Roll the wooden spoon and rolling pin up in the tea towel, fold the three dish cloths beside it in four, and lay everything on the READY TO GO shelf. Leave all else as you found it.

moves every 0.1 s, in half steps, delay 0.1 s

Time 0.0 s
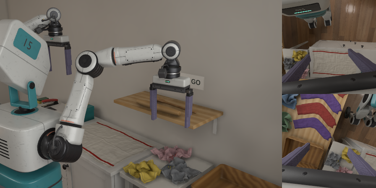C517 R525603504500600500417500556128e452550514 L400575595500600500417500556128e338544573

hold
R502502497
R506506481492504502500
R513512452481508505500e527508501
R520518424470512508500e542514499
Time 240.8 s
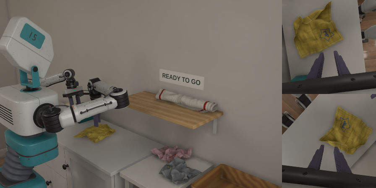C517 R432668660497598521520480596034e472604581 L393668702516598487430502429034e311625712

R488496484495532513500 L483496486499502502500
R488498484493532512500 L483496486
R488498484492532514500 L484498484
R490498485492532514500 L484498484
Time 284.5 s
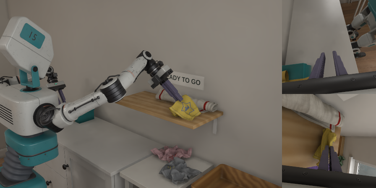C517 R545609584564572473553433447004e470581537 L368660714541582460430500429026e278619702

R481532521494504499500
R479532520494504499500
R480526519494502499500
R481520517494502499500
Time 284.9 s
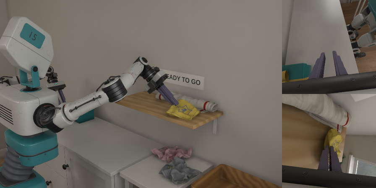C517 R540616589565569468550430450004e471582541 L368660714541582460430500429026e278619702

R486514513496502500500
R490510510
hold
hold
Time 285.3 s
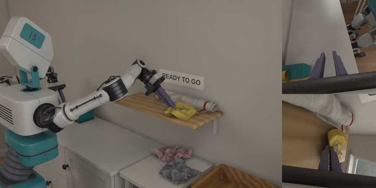C517 R538619592564568465549428451004e472582544 L368660714541582460430500429026e278619702

hold
R496490502
R492480507
R484470512501498498500
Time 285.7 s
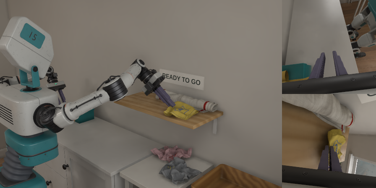C517 R537618592564568465549428451004e471582544 L368660714541582460430500429026e278619702

R478466515
R471468523502498497500
R467474530
R464484535
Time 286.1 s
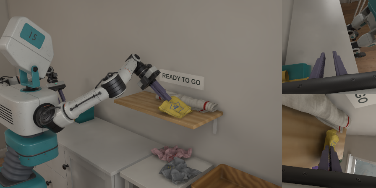C517 R532611596566567467549428451004e470579546 L368660714541582460430500429026e278619702

R459492539e486476529
R457496542e479470532
R456498541e483476534
R458504541e487486534
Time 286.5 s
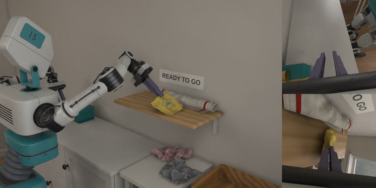C517 R523609605566567467549428451004e467574552 L368660714541582460430500429026e278619702

R461510540e486486533
R466516536e483484530
R471518530e488490525
R480518523e495498518
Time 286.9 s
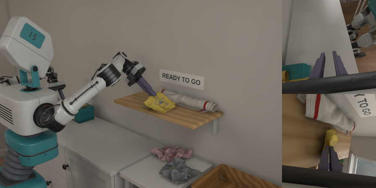C517 R515611613566567467549428451004e464570560 L368660714540582460430500429026e278619702

R487516515
R493508508
R498502503500498500500
hold
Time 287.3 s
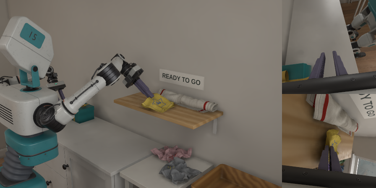C517 R512614616566567467549428451004e463570563 L368660714541582460430500429026e278618702

hold
R503490495
R507482492
R511474488500502500500
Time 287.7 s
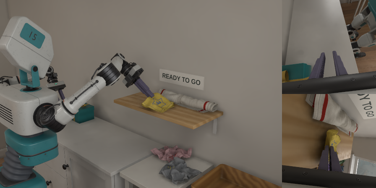C517 R513613615567567468549428451004e463570563 L368660714541582460430500429026e278618702

R516468484
R519466483
R520466481499502502500
R520468481
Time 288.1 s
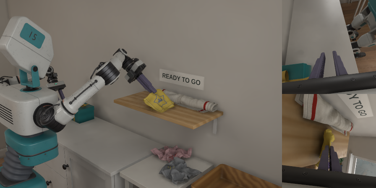C517 R516606612566567467549428451004e462569561 L368660714541582460430500429026e278618702

R521470480501502503500
R522472478
R521472480501500503500
R519478483501500503500
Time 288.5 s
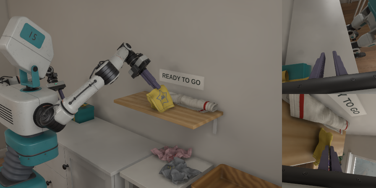C517 R521600608564569466550429450004e462568559 L368660714541582460430500429026e278618702

R514486487502502501500
R508494493
R501498498500500500500
hold
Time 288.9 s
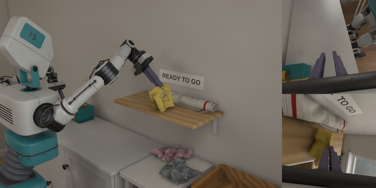C517 R523597605563570467551430449004e462567557 L368660714541582460430500429026e278618702

R500500500
hold
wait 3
R493502508
R485504514
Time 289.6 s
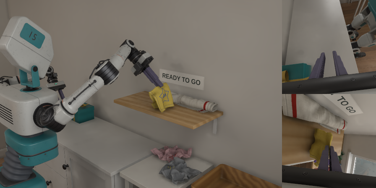C517 R523597605563570467551430449004e462567557 L368660714541582460430500429026e278618702

R475508523
R469512531
R462514538502498501500
R457516542e487494527
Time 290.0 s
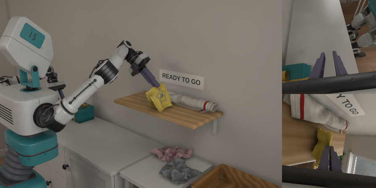C517 R518599610563570466551430449004e461567561 L368660714541582460430500429026e278618702

R456518541503500502500e479484529
R456520541503500502500e478484527
R456520541503498502500e484492528
R456524541503498502500
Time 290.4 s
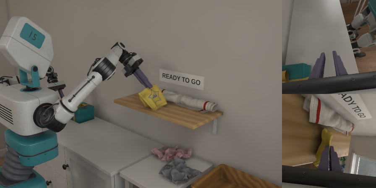C517 R509602619562571468551432448004e457565567 L368660714541582460430500429026e278618702

R457524542505498503500
R457524542505498503500
R462522538504496500500
R468520532504496500500
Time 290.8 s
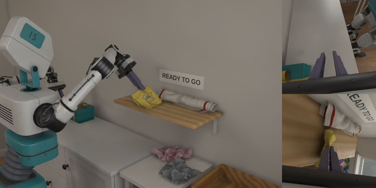C517 R500608628562573472553434446004e455565573 L368660714541582460430500429026e278619702

R475516523e489496515
R484512516e487494511
R491506508502500501500e493496505
hold
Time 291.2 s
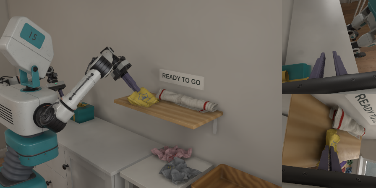C517 R494611634562574474554435446004e453565576 L368660714541582460430500429026e278619702

hold
hold
R496504507
R488508514
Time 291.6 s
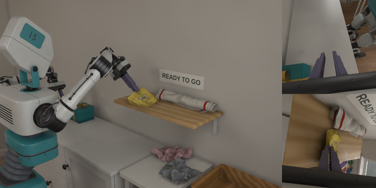C517 R494612634562574475554436446004e453564576 L368660714541582460430500429026e278619702

R480512523
R477516528501498498500
R475520532
R475518532
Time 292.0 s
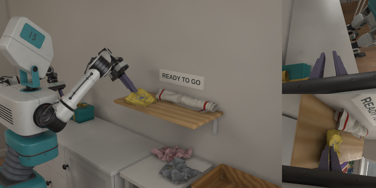C517 R490614639563574475554436446004e452565581 L368660714541582460430500429026e278619702

R475516532
R475516532
R480512528
R486508520501498498500
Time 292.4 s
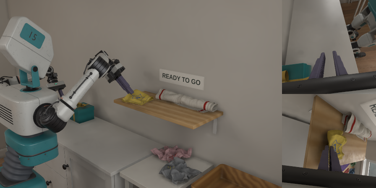C517 R484618646563574475554436446004e449567588 L368660714541582460430500429026e278619702

R494504510
hold
hold
hold
hold
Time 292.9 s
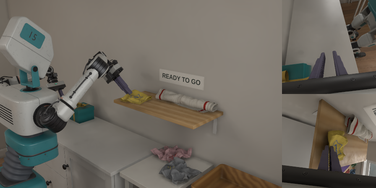C517 R483619649564573476554436446004e447568590 L368660714541582460430500429026e278619702

hold
hold
R500500500500500500516
hold
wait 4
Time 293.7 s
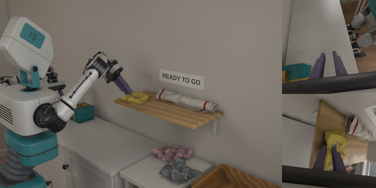C517 R483619649564573476554436446020e447568590 L368660714541582460430500429026e278619702

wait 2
R491490504
R481478510
R472466512499502502500e466484515
R469460510e457476510
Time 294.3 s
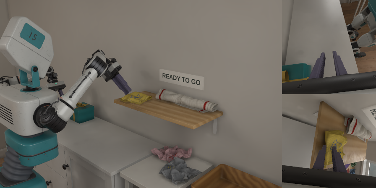C517 R480616650563574476554436446020e446567591 L368660714541582460430500429026e278619702

R473462503509498505500e477472487
R481468496518496508500
R487472490524496511500
R484474488525494512500
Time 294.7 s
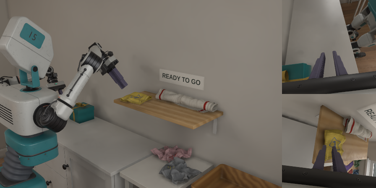C517 R475608650560578483558443441020e441562588 L368660714541582460430500429026e278619702

R484476488527494513500
R485480487524496514500
R489488487519496511500
R491492488514496508500
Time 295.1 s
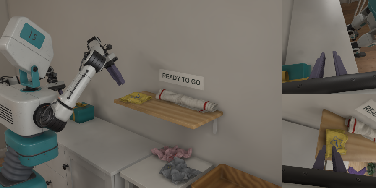C517 R471603648553585501565461435020e447558575 L368660714541582460430500429026e278619702

R495496493507498504500
hold
hold
R483502497502502504514
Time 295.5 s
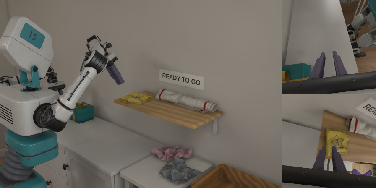C517 R471602646551586506567465434020e449558569 L368660714541582460430500429026e278619702

R461504492505504507500
R438506488510506510500
R421512485513506514500
R414520481515508518500
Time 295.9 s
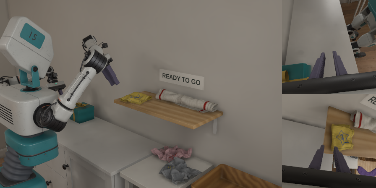C517 R460604645546588510566473430034e449557567 L368660714541582460430500429026e278619702

R418528478516510521500
R437536478512512519500e508498470
R459544479510512515500e509502473
R475562479507514511500
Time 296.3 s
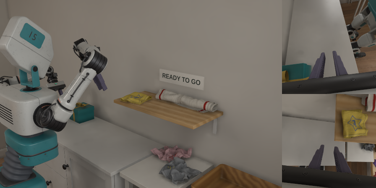C517 R445610640536592517563490423034e450556561 L368660714541582460430500429026e278618702

R485580478505516507500
R491594476503516506500
R494602478503514506500
R500604479503514506500
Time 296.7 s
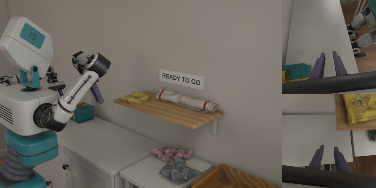C517 R442628635533593517554496416034e453559558 L368660714541582460430500429026e278619702

R505600480503516506500e518518505
R514592480504520500500
R523582481504522493500
R534580476503522490500
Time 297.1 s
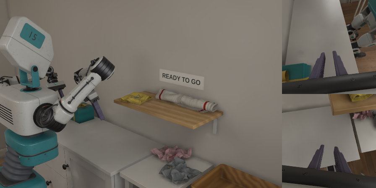C517 R444650631534593515542500409034e457563559 L368660714541582460430500429026e278619702

R547578469504522489500
R557574465503524486500
R563568462503524486500e521528516
R567562460503524486500e545556502
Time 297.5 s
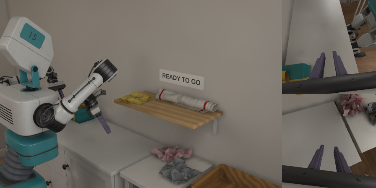C517 R454667624544589510525499403034e460566563 L368660714541582460430500429026e278619702

R570556457503524486500e559580490
R572548458504524484500e558588480
R571538460503522483500e551588471
R576530460500520484500e542586462
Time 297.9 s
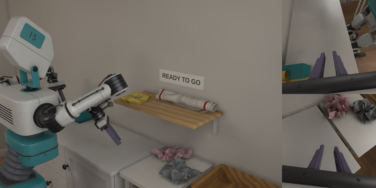C517 R470678615555584504507500400034e471582561 L368660714541582460430500429026e278619702

R580524461500520484500e531572458
R577520461499518486500e521562459
R567514467501516487500e513544466
R552508474500512491500
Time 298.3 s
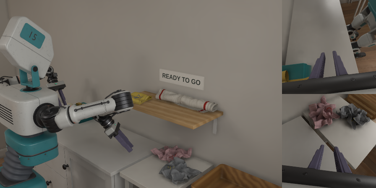C517 R486684606563577495493500400034e478598552 L368660714541582460430500429026e278619702

R538504482500508493500
R520500493
hold
R500500500
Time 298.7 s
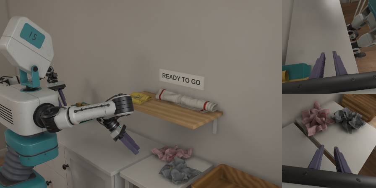C517 R493684603566574492488500401034e479601548 L368660714541582460430500429026e278618702

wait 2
R503502502499494497500
R510506503501488494500e501514489
R518508505501482489500e504526477
R525510509501476487500e502526476
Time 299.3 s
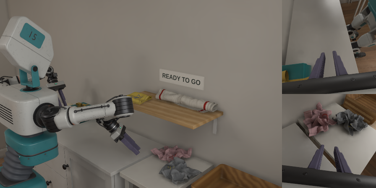C517 R494685603569572496494501400034e479602547 L368660714541582460430500429026e278618702

R529508514502474485500e502526469
R532506516502474485500e500532463
R536506518501472487500e497534457
R538504522500472488500e495528456
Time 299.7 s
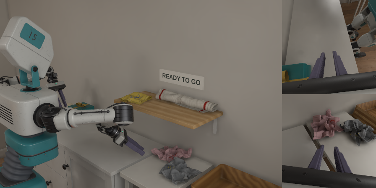C517 R501687606576564511513501401034e479608540 L368660714541582460430500429026e278619702

R541504526502474492500e493526457
R546504529503474495500e490524453
R553502532503474495500e491516460
R554500535503476495500e493516468
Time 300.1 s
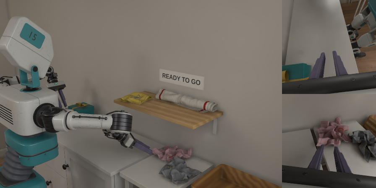C517 R511688612576560526533500405034e478614531 L368660714541582460430500429026e278619702

R545500530502480497500
R534502522501486498500
R518500513501492498500
hold
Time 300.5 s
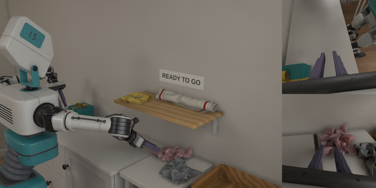C517 R520688618573558536545500411034e477616526 L368660714541582460430500429026e278618702

R500500500
hold
hold
R503508502498500503500
R508516502495500509500
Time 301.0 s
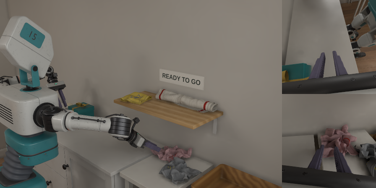C517 R520688618573558537545500411034e477616526 L368660714541582460430500429026e278618702

R510526503494500515500
R511530504493500517500
R511526504492500514500
R508518502494500510500
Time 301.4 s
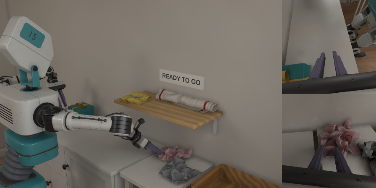C517 R523694619567567534545500411034e477616528 L368660714541582460430500429026e278618702

R504510500
hold
hold
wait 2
R500504500
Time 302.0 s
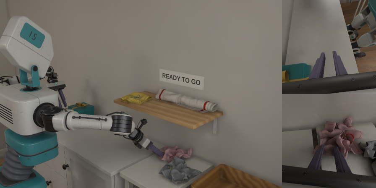C517 R523696619564569533545500411034e478615530 L368660714541582460430500429026e278618702

R500506500
R499506502
R500506500
hold
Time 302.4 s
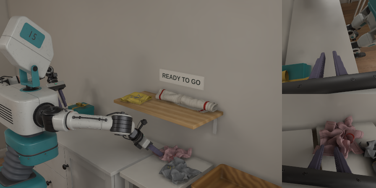C517 R523696619564569533545500411034e478616530 L368660714541582460430500429026e278618702

R498506499499500502500
hold
hold
hold
R500506500499500502497
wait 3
R499508497498500499497
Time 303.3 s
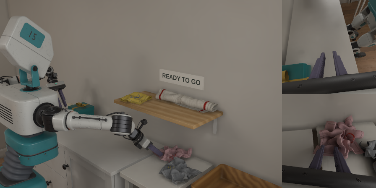C517 R523696620564569533545501411031e478616530 L368660714541582460430500429026e278618702

hold
R500506496499500502497
hold
R502508497499500502497
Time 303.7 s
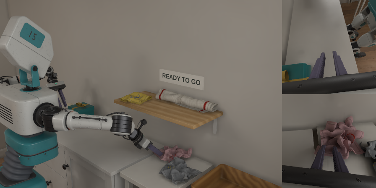C517 R523696620564569533546501411025e478616530 L368660714541582460430500429026e278618702

hold
R500508496497502501497
hold
R499508497497500501497
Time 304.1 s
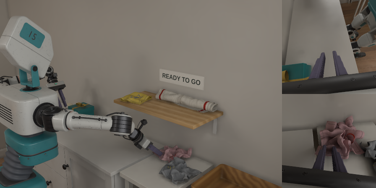C517 R523696620564569534546501411020e478616530 L368660714541582460430500429026e278618702

hold
R500510496499500502497
hold
R500510496497502501497
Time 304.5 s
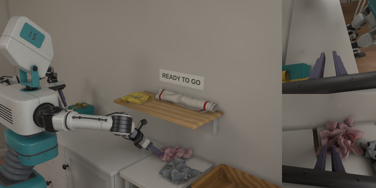C517 R523696620564569534546501411015e478616530 L368660714541582460430500429026e278618702

hold
R500510496499500502497
R500510496499500502500
R500510496497502501497
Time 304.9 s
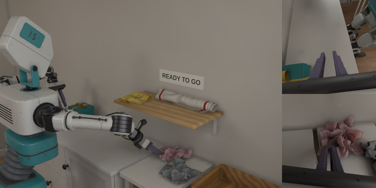C517 R523696620564569534546501411009e478616530 L368660714541582460430500429026e278618702

hold
R500510496498500503497
hold
hold
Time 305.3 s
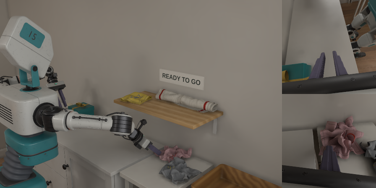C517 R523696620564569534546501411000e478616530 L368660714541582460430500429026e278618702

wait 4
R501508494
hold
hold
hold
R499498497499500497500
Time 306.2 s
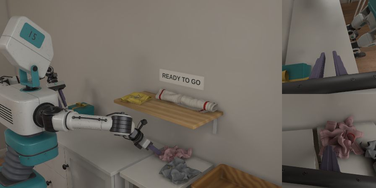C517 R523696620564569534546501411000e478616530 L368660714541582460430500429026e278618702

R498496492499502497500
R494486490500502496500
R493478492502502492500
R494478494502500492500
